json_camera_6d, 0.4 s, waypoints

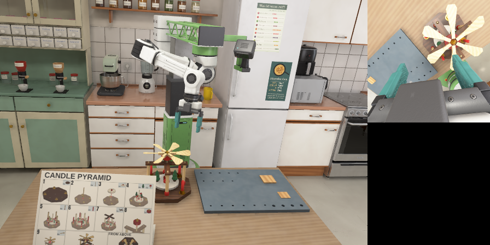R 17 22 1293, -12 97 21, -92 -19 34, 94. Base. Camera 834, 6 -93 -36
{"arm": {"position": [0.017, 0.022, 1.293], "rotation": [-0.370, 0.153, -0.916, -0.921, -0.192, 0.340], "gripper": 0.094}, "base": [0.000, 0.000, 0.000]}

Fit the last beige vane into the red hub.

{"done": true}
